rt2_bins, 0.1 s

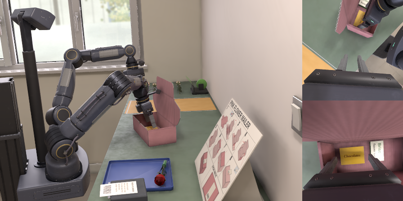R 516 55 51, 26 0 -96, 3 -100 1, 99. L 495 246 182, 7 -20 -98, -94 -33 0, 30. Base. Camera 92 -1599 602, 24 94 -25, 96 -27 -5

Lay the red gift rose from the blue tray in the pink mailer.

0 127 129 141 128 128 128 27 128 128 128 128 128 128 186 128 128 128
